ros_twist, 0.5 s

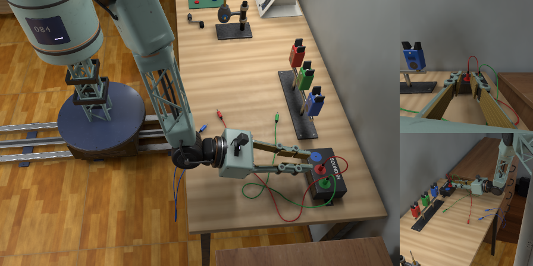R 717 822 91, 7 98 -21, 99 -9 -10, 28. Camera 1164 513 920, -56 2 -82, 6 100 -2

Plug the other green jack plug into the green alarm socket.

twist: {linear: {x: -0.058, y: -0.042, z: 0.008}, angular: {x: -0.50, y: 0.36, z: -0.37}}
gripper: {position: 0.028}
